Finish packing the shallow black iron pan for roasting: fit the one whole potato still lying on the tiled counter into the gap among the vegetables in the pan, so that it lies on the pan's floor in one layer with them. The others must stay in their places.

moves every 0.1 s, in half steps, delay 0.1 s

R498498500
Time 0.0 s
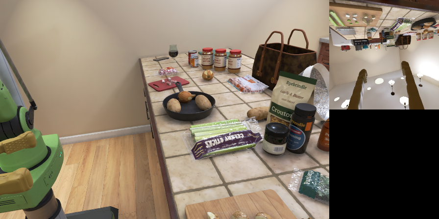C527 R455545308587507549451510587096e349481390

R504500509
R518504522498500499500
R533506543489500498500
R550510560479500499500
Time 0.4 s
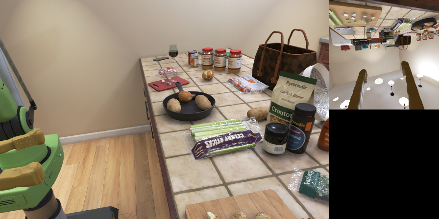C527 R458546311587507549451511586096e349481392

R553512567469500499500
R550514562465500498500
R545512557463498499500
R545510557463498499500
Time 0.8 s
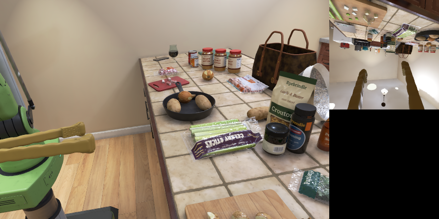C527 R469549325587517546451531581096e349478401

R544510555463496499500
R544512555463494499500
R544512555463494499500
R545512557463494499500
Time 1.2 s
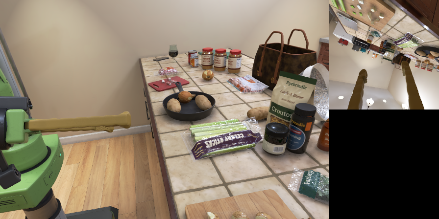C527 R480552337586529543448552568096e347476410

R545512557463492499500
R547512557463492499500
R547512557465490498500
R545512559465490500500
